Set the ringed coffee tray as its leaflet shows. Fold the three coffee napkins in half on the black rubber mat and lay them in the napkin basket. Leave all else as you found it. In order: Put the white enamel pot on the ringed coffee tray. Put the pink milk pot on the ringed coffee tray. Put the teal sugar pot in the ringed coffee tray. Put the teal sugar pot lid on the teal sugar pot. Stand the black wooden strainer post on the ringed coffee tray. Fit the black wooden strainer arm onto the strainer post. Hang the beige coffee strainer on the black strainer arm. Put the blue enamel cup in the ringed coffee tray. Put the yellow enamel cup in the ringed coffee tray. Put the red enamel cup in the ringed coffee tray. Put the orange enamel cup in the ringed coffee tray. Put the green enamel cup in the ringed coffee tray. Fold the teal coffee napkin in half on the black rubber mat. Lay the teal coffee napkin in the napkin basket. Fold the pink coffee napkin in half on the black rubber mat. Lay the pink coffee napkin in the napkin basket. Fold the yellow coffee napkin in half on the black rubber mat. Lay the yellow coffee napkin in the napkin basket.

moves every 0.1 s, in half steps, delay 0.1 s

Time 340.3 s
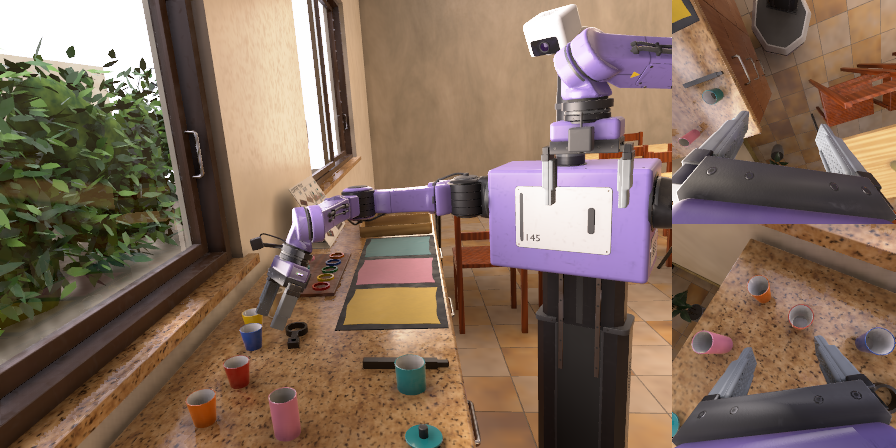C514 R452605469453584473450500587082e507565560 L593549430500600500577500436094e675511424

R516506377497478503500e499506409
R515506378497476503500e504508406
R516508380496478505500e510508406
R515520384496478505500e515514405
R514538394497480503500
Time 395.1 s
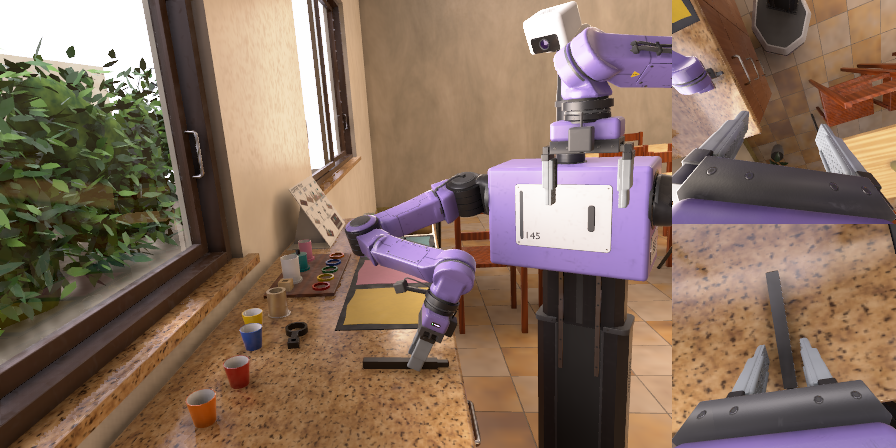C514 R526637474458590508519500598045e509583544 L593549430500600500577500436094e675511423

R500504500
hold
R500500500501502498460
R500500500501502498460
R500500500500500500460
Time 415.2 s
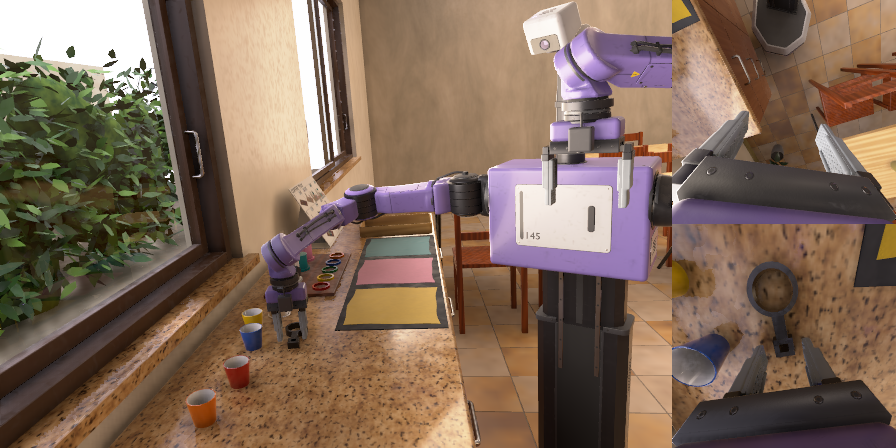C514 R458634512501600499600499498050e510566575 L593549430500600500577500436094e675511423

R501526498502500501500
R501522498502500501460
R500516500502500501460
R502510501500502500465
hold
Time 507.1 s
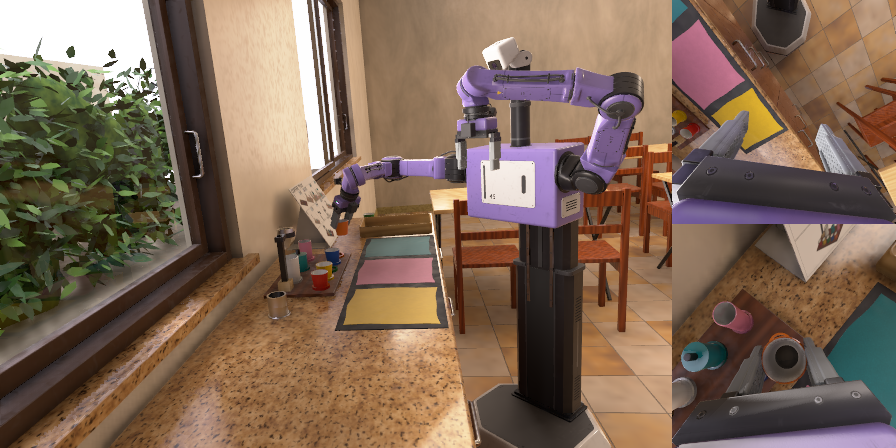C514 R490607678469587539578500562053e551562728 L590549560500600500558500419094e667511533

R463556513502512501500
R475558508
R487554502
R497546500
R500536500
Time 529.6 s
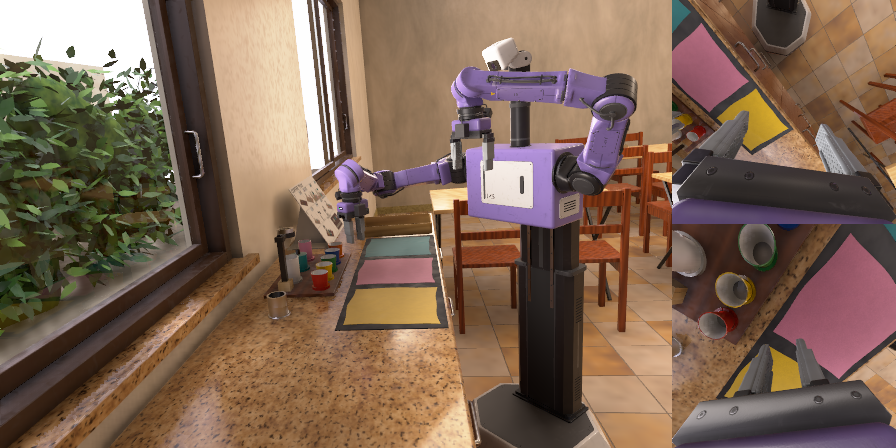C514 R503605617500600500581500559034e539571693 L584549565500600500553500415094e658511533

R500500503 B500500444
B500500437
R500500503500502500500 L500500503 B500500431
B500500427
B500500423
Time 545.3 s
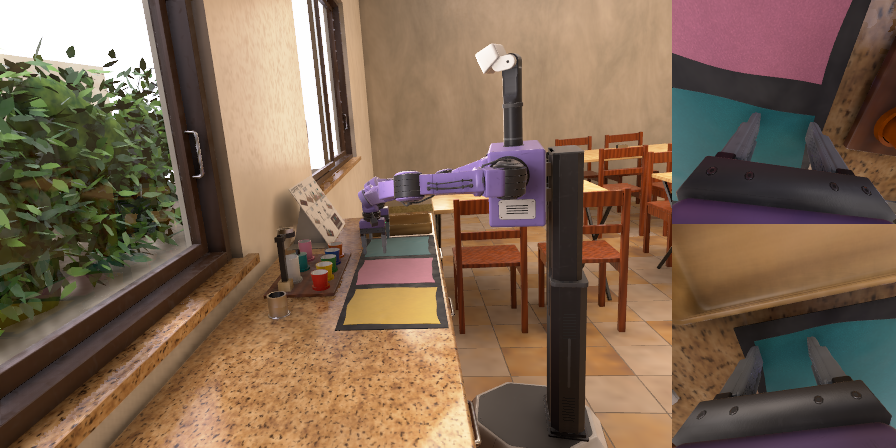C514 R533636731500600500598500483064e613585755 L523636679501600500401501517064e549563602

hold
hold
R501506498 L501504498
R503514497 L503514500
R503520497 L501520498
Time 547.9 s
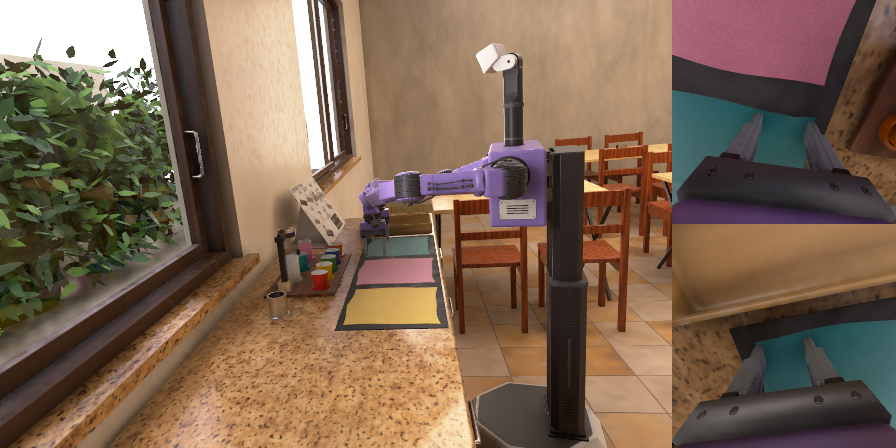C514 R533638730500600500598500483053e613586755 L524639679500600500402500517054e549563602

R499502502 L499502502500500500500
hold
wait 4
R499504502 L499504502
R499506502 L499506502
R499508502 L499508502
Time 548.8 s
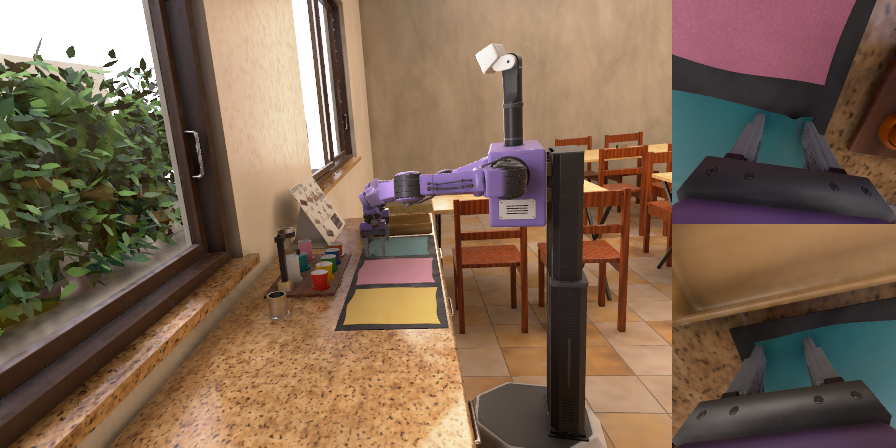C514 R533638730500600500598500483053e613586755 L524639679500600500401500517053e549563602

R499510502500500500495 L499508502500500500495
hold
R499510502500500500497 L497510500
L497510500
R496510502500500500496 L497510500500500500493
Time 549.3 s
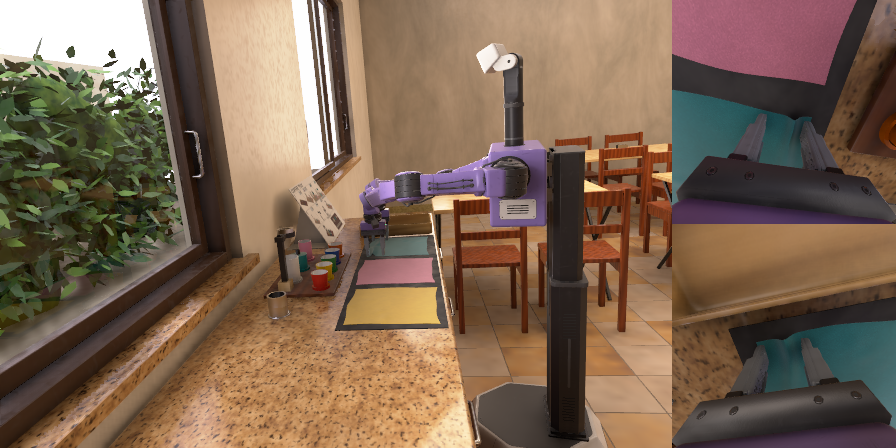C514 R533638730500600500598500483047e613586755 L524639679500600500402500517049e549563602

hold
R496512502500500500493 L497510500500500500496
hold
R497510500500500500495 L494510500500500500493
hold
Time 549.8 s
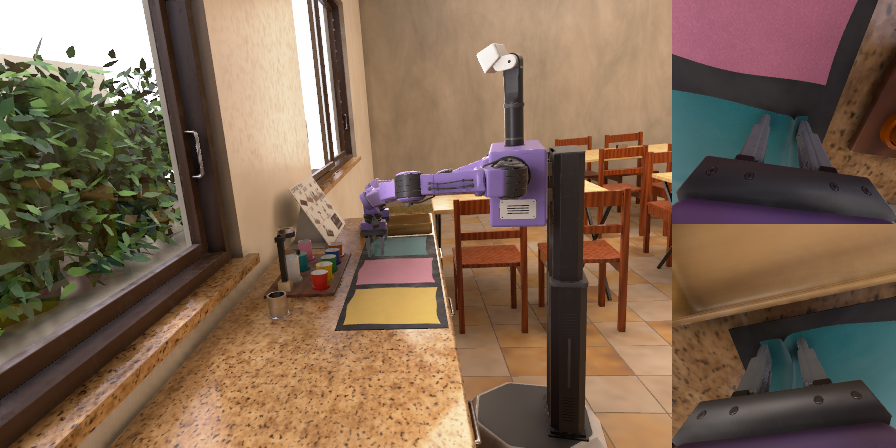C514 R533638730500600500598500482034e613586755 L524639679500600500402500517033e549563602

R496510502500500500496 L494510500500500500497
hold
R496512502
hold
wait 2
R496510502500500500493 L494510500500500500493
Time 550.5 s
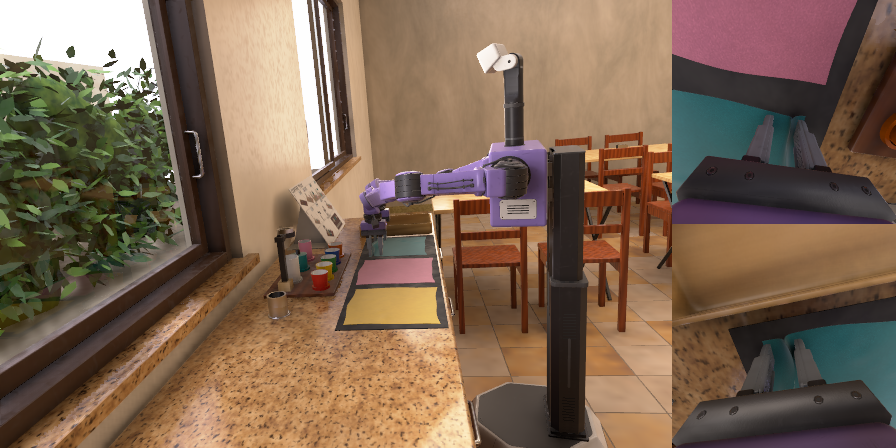C514 R533638730500600500598500482030e613586755 L524639679500600500402500517031e549563602

hold
hold
L496508499
R496508502500500500493 L496508499500500500493
hold
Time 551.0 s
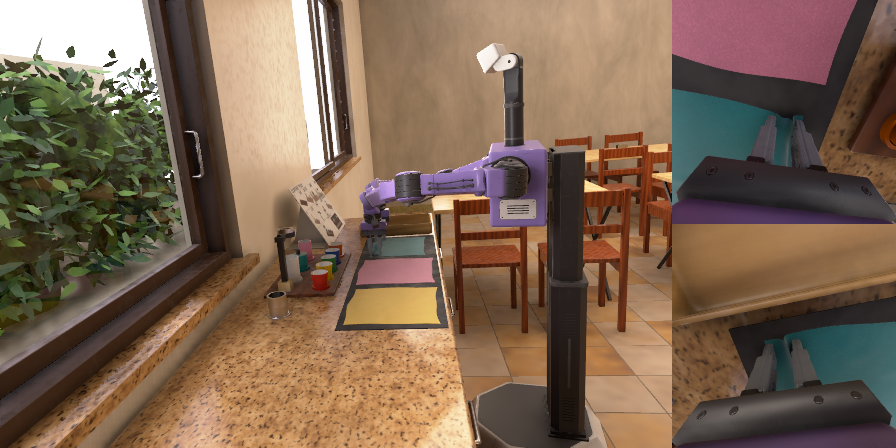C514 R533638730500600500598500482018e613586755 L524639679500600501402500517019e549563602

R499508502500500500494 L496508499500500500493
hold
R499508502500500500495 L497508500500500500495
hold
hold
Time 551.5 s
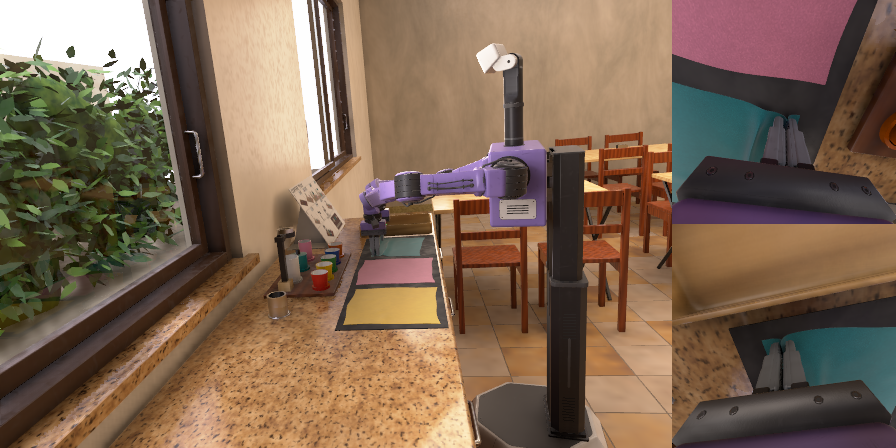C514 R533638730499600500598501482007e613586755 L524639679500600501402500517006e549563602

R496508502498500499495
hold
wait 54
L496502502
hold
L496502502500500500495
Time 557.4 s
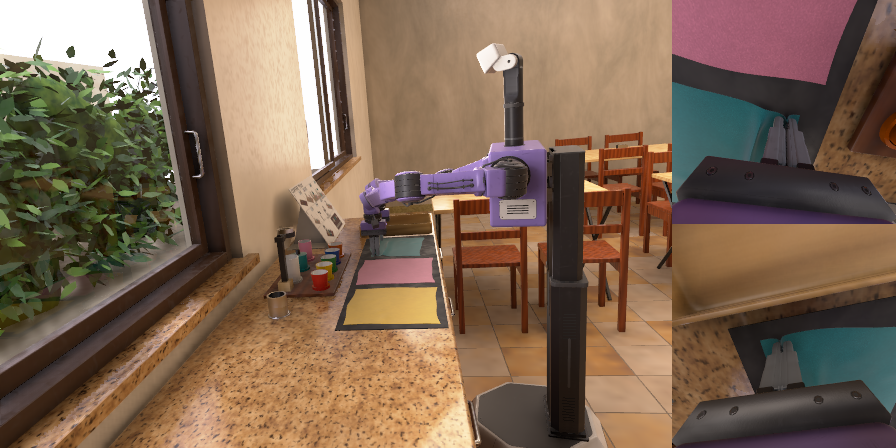C514 R533638730500600500598500482002e613585755 L524638680500600501402500517006e549563602

hold
hold
hold
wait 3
L497502500498500499513
hold
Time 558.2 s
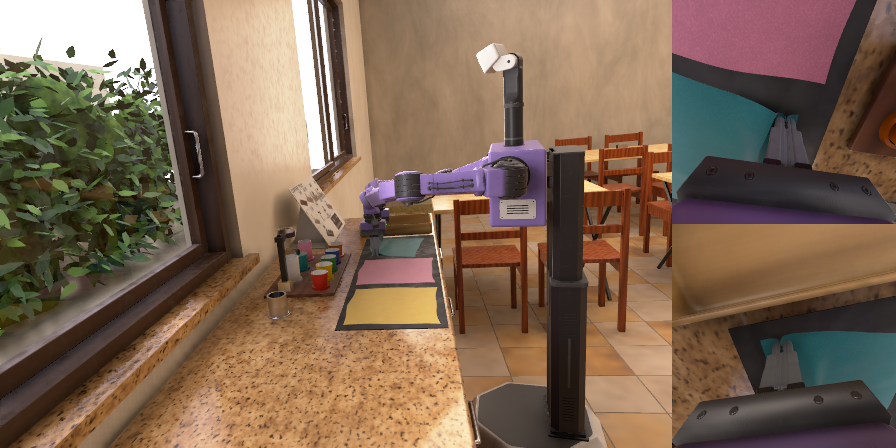C514 R533638730500600500598500482002e613585755 L524638680500600501401500517006e549563602

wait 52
L496504502
hold
hold
hold
L496504502500500500492
L496504502500500500492
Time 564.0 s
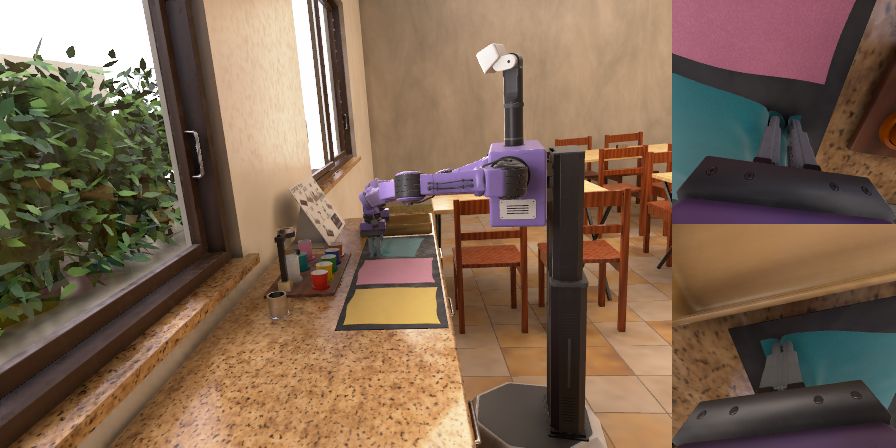C514 R533638730500600500598500482002e613585755 L524639680500600500402500517016e549563602

L496504502500500500495
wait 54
R497504503 L497504500
R499498502 L498502499
R499490502 L500494497
R502478501 L501484498
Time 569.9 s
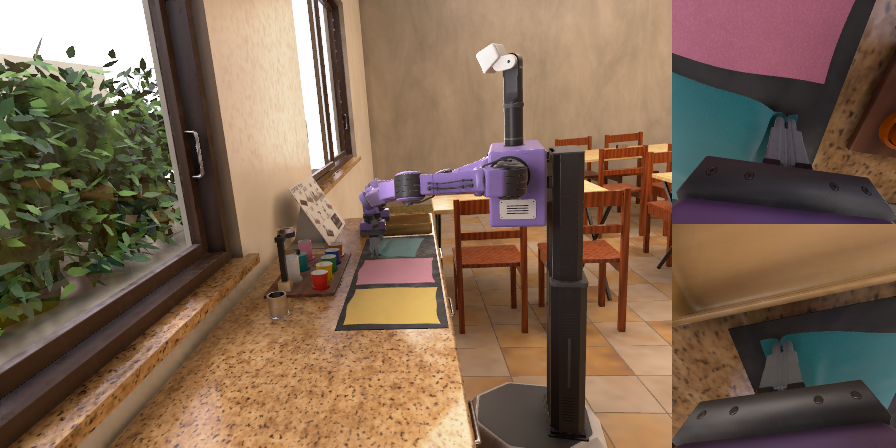C514 R533638730500600500598500482002e613585755 L524638680500600500401500517003e549563602

R503464500 L504468498
R507452498502498501500 L507456498
R507446498e499480507 L510448498
R506440500e499478507 L510444498
R506438500e496476505 L507442498
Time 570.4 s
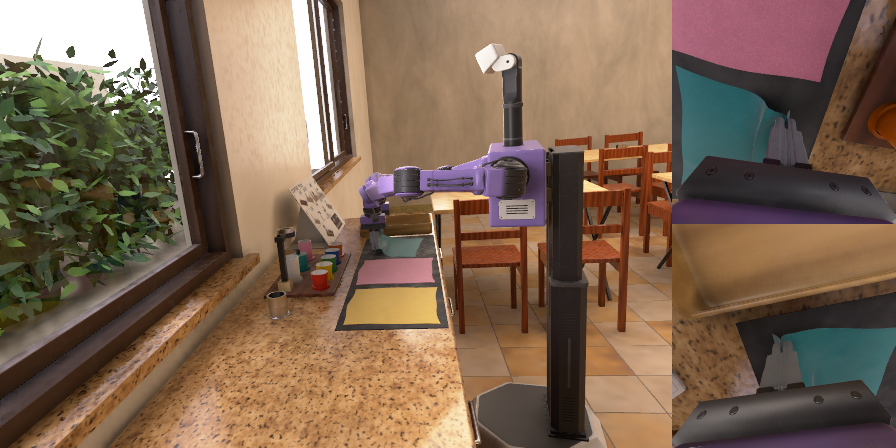C514 R534629730499600500599501483002e614581757 L525630679500600501402500517003e549557600

R503438500 L504440498
R501436498501500498500 L501440498e503474497
R500436500 L501440498498500499500e504474498
R497436500 L497440500e504476501
R494438500 L496440502e506474502
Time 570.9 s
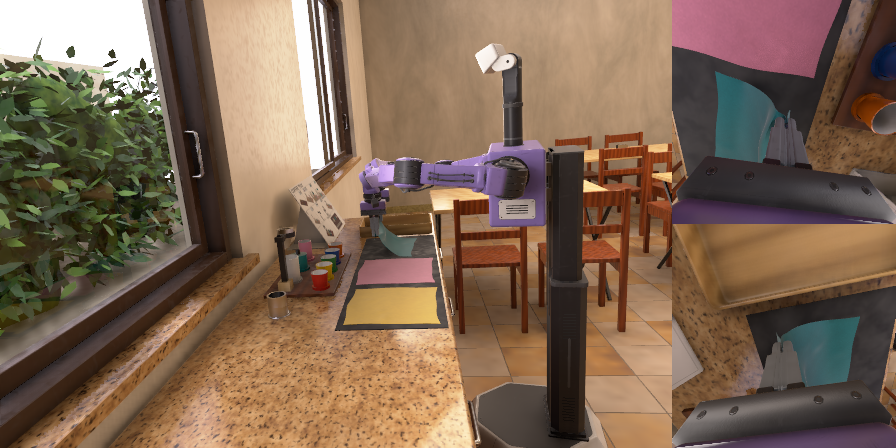C514 R535614730500600500599501483002e612573758 L525616679500600500401500517003e550550599

R493438502 L493440502e506474505
R493438502 L493438502e507474504
R492436501 L492438501
R490438499 L490440499
R489442501 L489446501
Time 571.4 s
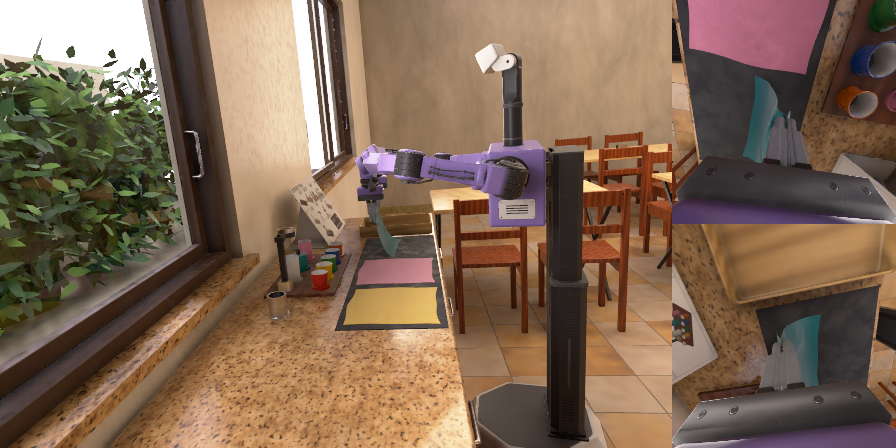C514 R533600730500600500599500483002e610564756 L524602680500600500402500517003e551544600

R490448502 L492452501
R493458502 L493460502
R496466502e492484491 L494468500
R497476500 L494476500
R497484500 L497486500
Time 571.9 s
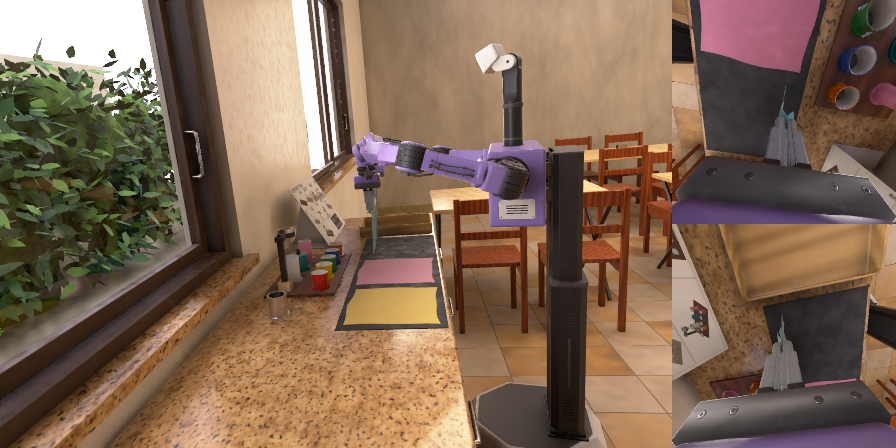C514 R531590731500600500599500483002e608559754 L522592680500600500402500517003e553540602

L499492502
hold
hold
L501500498
hold
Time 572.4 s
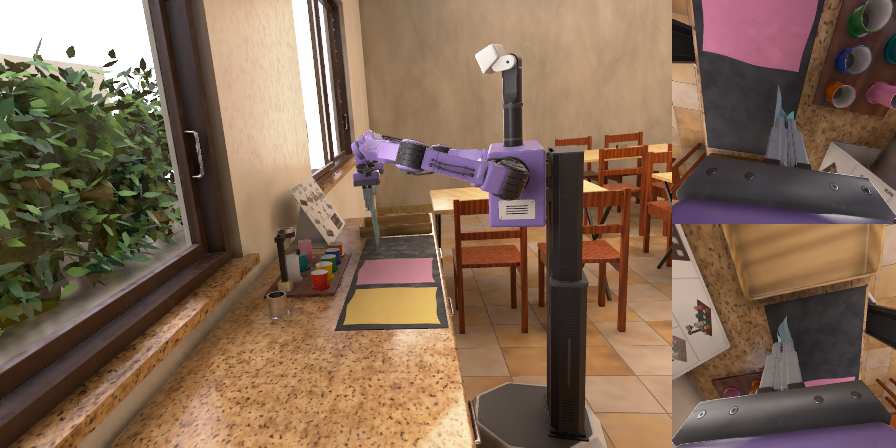C514 R531588731500600500599500483002e608558754 L522591680500600500402500517003e553540602

hold
hold
hold
L500500500
hold
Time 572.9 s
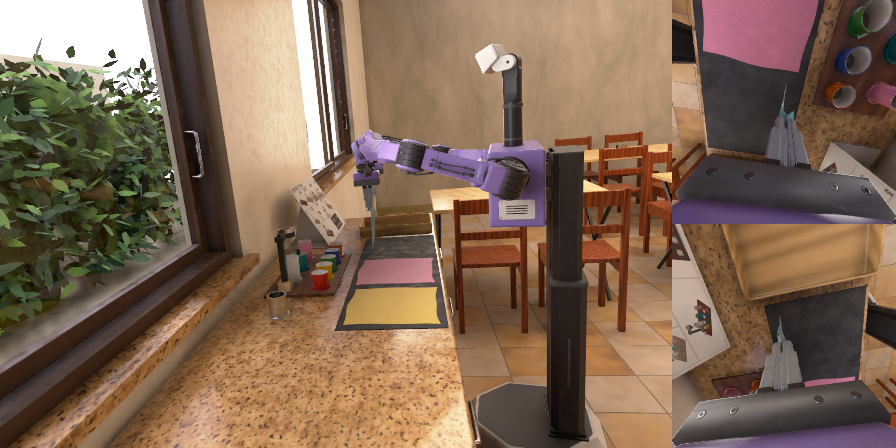C514 R531588731500600501599500483002e608558754 L522591680500600500402500517003e553540602

hold
hold
hold
hold
hold
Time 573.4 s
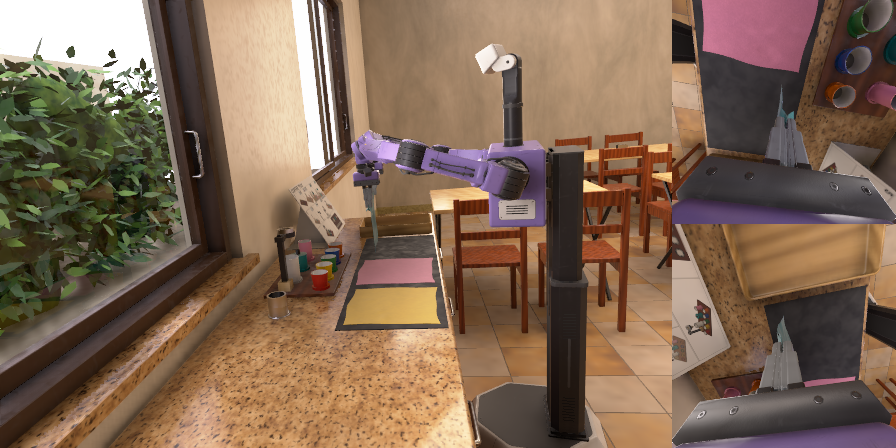C514 R531588731500600500599500483002e608558754 L522591680500600500402500517003e553540602

hold
hold
hold
hold
hold
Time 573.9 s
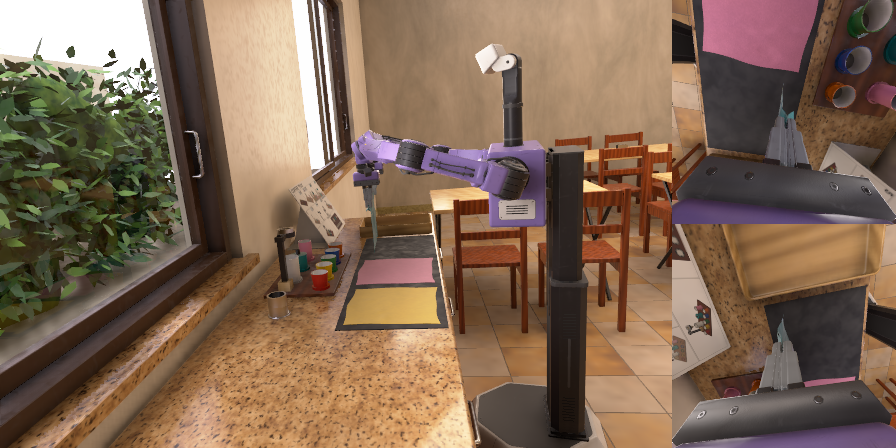C514 R531588731500600500599500483002e608558754 L522591680500600500402500517003e553540602

hold
hold
hold
hold
hold
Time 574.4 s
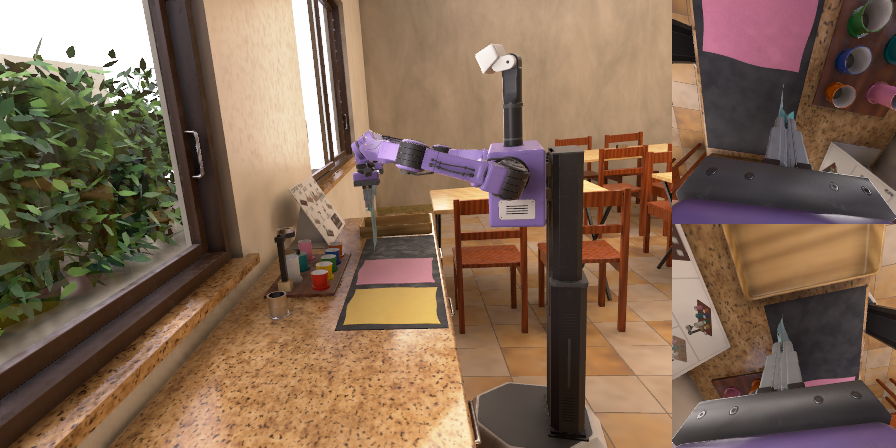C514 R531588731500600500599500483002e608558754 L522591680500600500402500517003e553540602

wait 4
R503500500 L503500500
R507502498 L506502500
R513504498 L511502496
R518506497 L517504496
R522508495498500499500 L525508495
R529512493 L529512493e496504483
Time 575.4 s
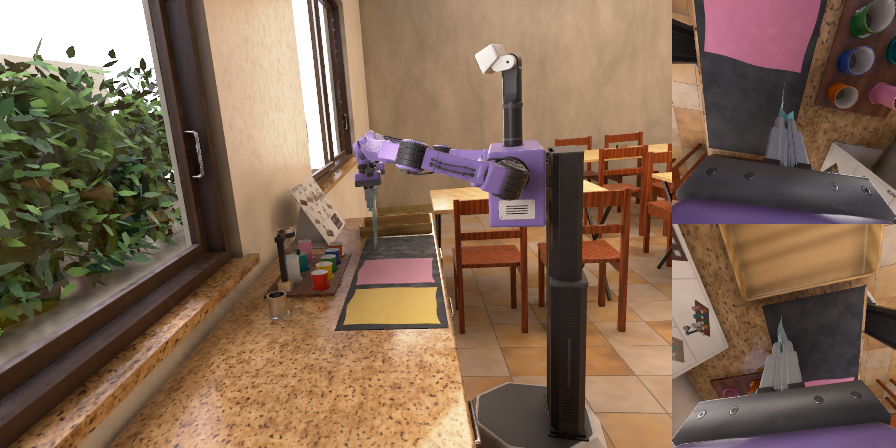C514 R533589730500600501599501483002e610559756 L524592679500600500401500517003e553539600

R532518493 L532518493e494506482
R535524493 L535522493e494508482
R534528495 L534526495
R534530495 L534530495
R531532495 L532532493
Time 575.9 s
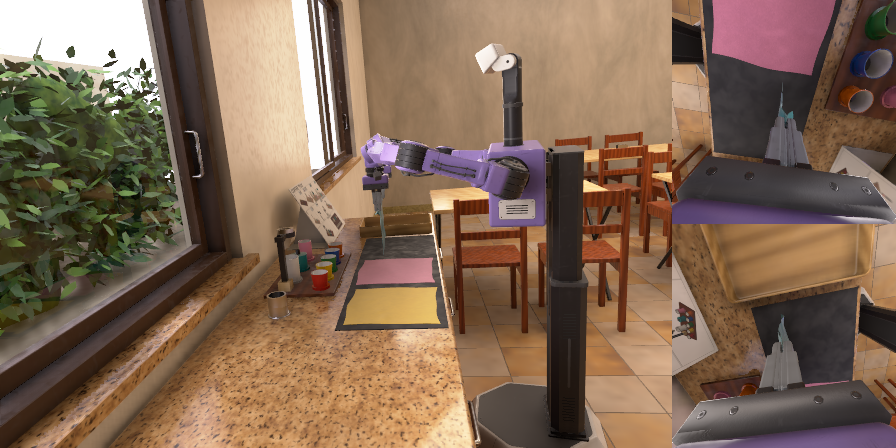C514 R540594729500600500599500483002e615562761 L531596678500600500402500517003e552540596

R531534495e521526518 L532534493e498502490
R531534495 L532534493e496510489
R532534493 L531532495e495512490
R531532495 L531532495e495514490
R532532493 L529532493
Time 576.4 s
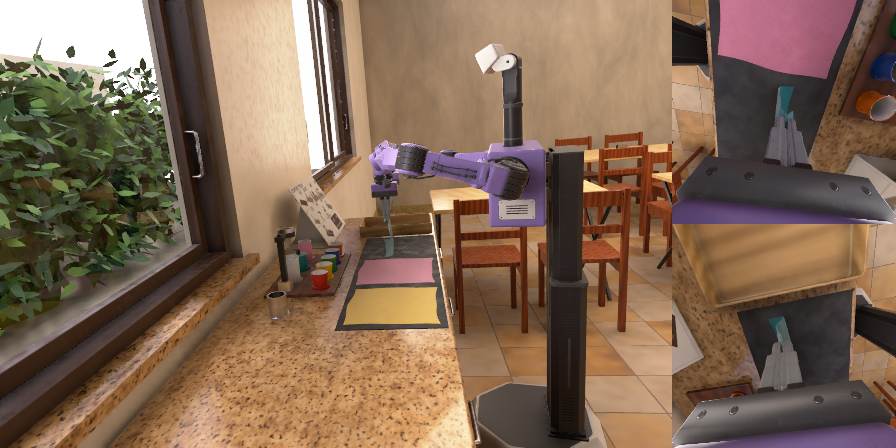C514 R547602728500600500599500483002e620567765 L538604677500600500402500517003e551542594

R531532495 L532534493
R531532495 L531532495
R531532495 L531532495
R531534495 L529532493
R532532493 L532532493
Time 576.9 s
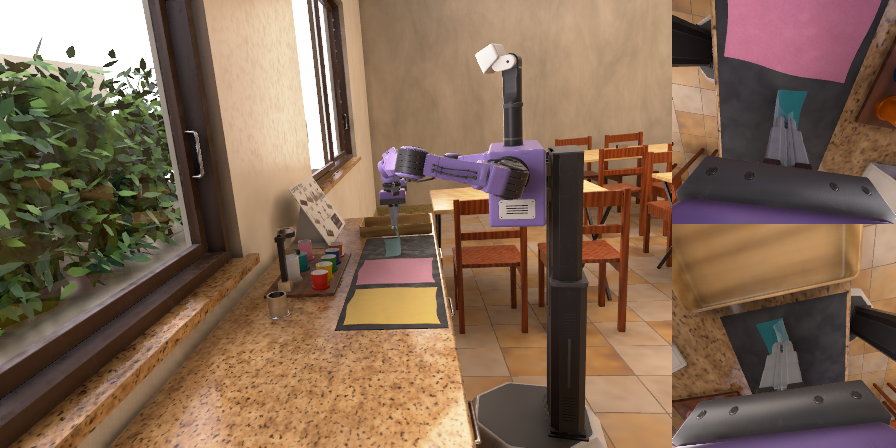C514 R554609726500600500599500483002e626570769 L545612676500600500402500517003e550544593

R531532495 L531532495e497512497
R528530495 L529530493e497512497
R525528495 L525528495e497512497
R522522495 L521522494e497510500
R518518497 L517518496e499506502
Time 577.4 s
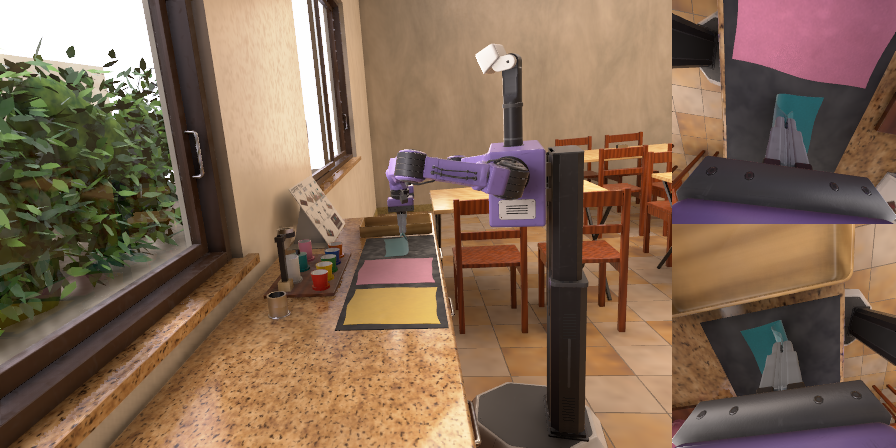C514 R561616725500600500599500483002e631574771 L552619674500600500402500517003e550547592

R511512499 L513512498e499506502
R507508498 L507508498
hold
hold
hold
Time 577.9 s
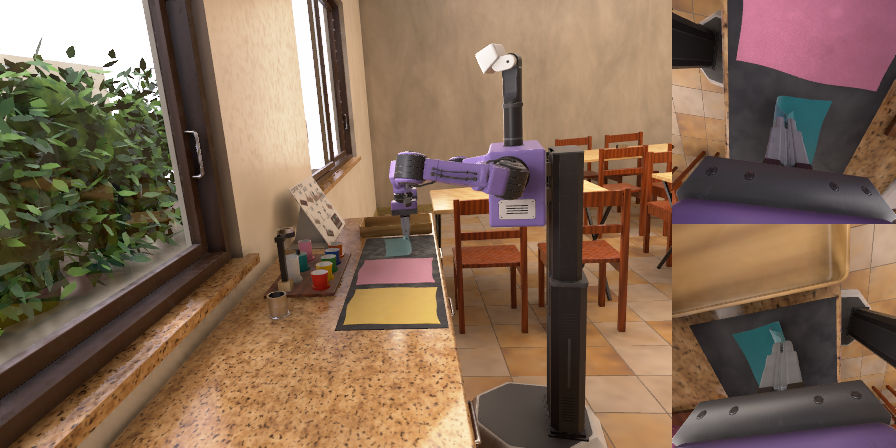C514 R563619725500600500599500483002e632574771 L554621674500600500402500517003e550547592

hold
hold
L503498500
L504498498
hold
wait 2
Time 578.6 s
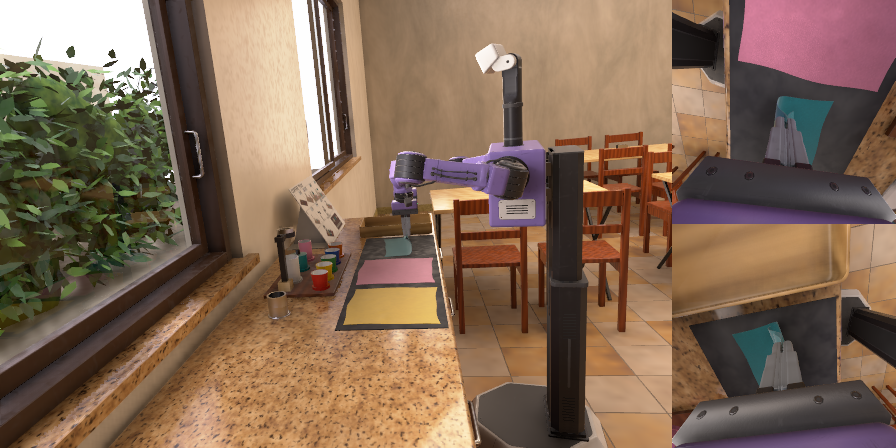C514 R563619725500600500599500483002e632574771 L554621674500600500402500517003e550547592

hold
R500504500 L500502500
R497508500 L500506500499500502500
R494514500 L498514499
R489522501e494516495 L498520499
R484530500e495526493 L498526499
R482534500 L497530497
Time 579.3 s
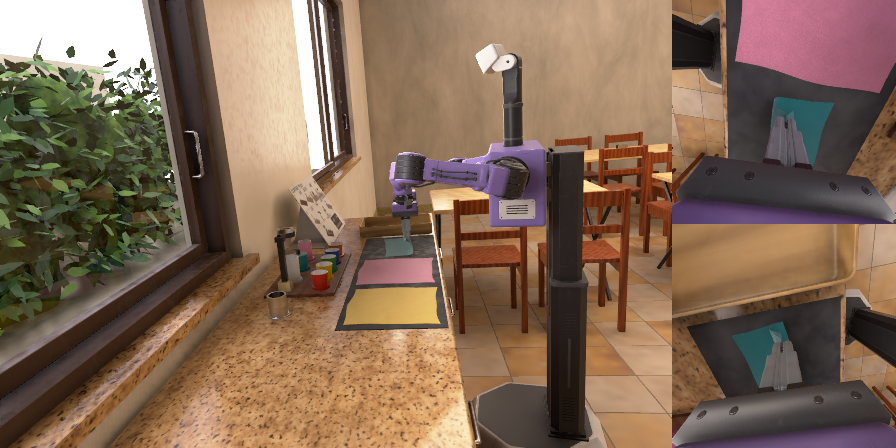C514 R561622725500600500599500483002e631577770 L554624674500600499402500517003e549549593

R480536502 L494532498
R479536500 L493532499
R479536500 L493530499
R479534500 L493530499e497520500
R480532502 L490528499e497520500
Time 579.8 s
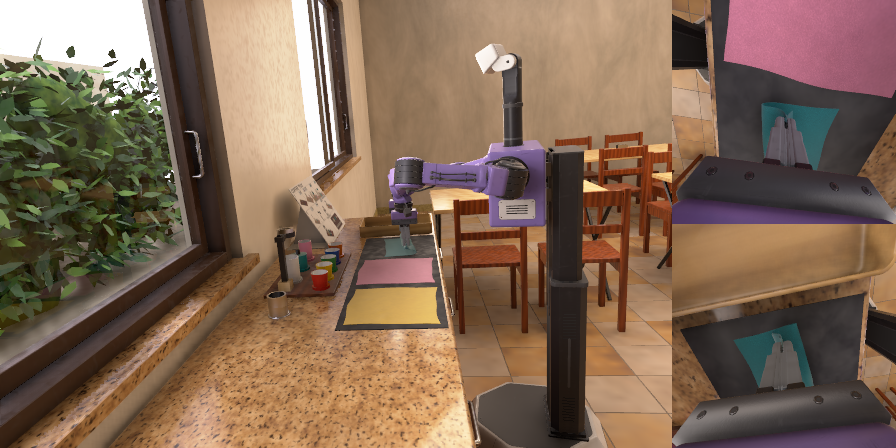C514 R556631725501600500599499483002e628581768 L553631673500600499402500517003e549552593

R480528502 L493526499e497520500
R484524500 L493520499
R487520500 L494516500
R492512501 L496512499
R493508502 L497508500
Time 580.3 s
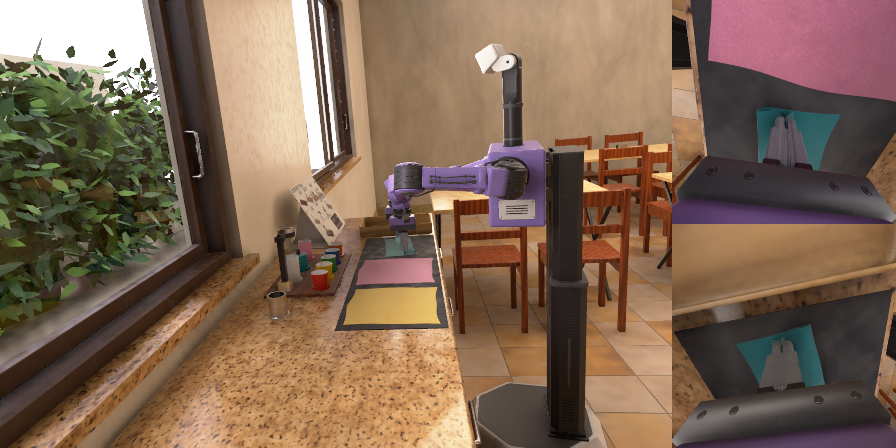C514 R553636725500600500599500483002e626584766 L551636673500600500402500517003e548555594

L498504499
hold
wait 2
R502504501500502500500 L500504500
R502510501 L500510500
R500514500 L500514500
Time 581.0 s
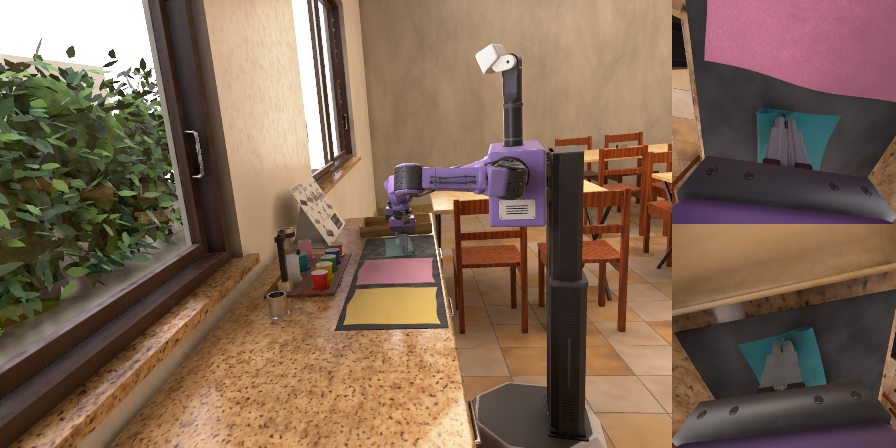C514 R553637725500600500598500482002e626584766 L551637673500600500402500517003e548556594

R500512500
L501502498
hold
hold
L498502499
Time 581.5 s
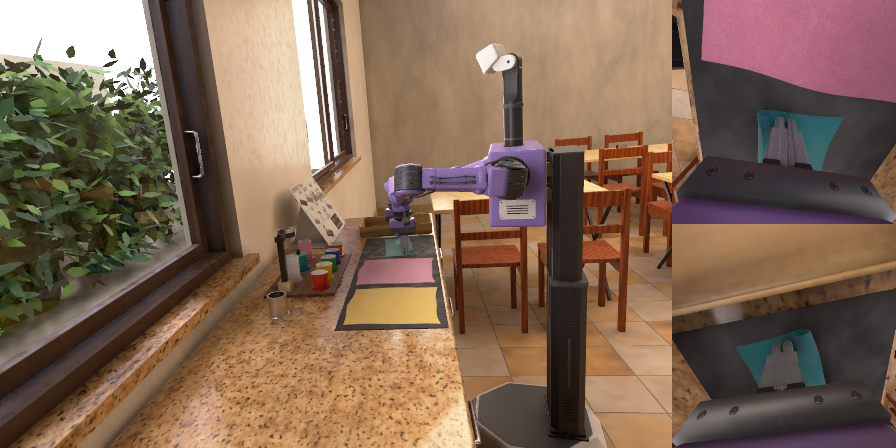C514 R553638725500600500598500482002e626585765 L551638673500600500402500517003e548557594

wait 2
R496504502 L497502500
R492504503 L490502502
R489504504500500500512 L487502502500502500511
R488504505 L486502501
R489504504502500501507 L487502502500500500507
R490504502 L490502502
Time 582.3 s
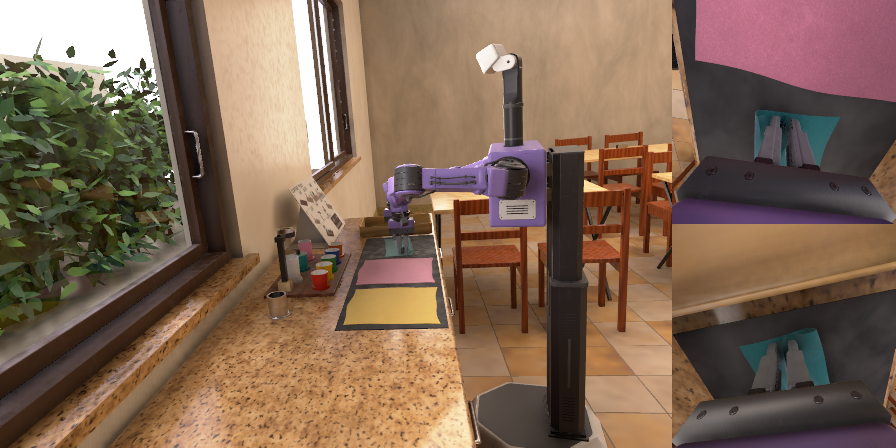C514 R551638725500600499598500482020e625585765 L549638674500600500402500518021e548557594

R493504502500500500505 L490500502500500500507
R492502501 L490500502
R492504501500500500505 L490500502500500500507
R490504502 L490502502
R493502502500500500505 L490500502500500500507
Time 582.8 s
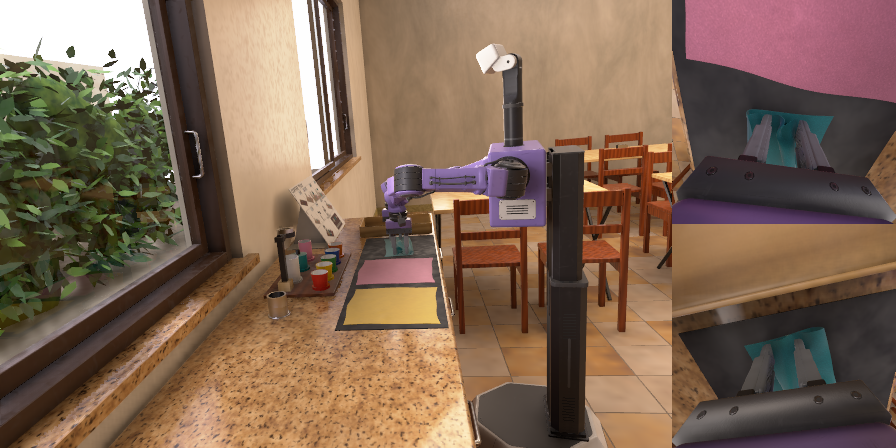C514 R549638726500600500598500482030e624584764 L547638674500600500402500518035e548557594

R492504503 L490500502
R493504502500500500506 L489500504500500500507
R490502502 L489502504
R493504502502500501505 L490502502500500500507
hold
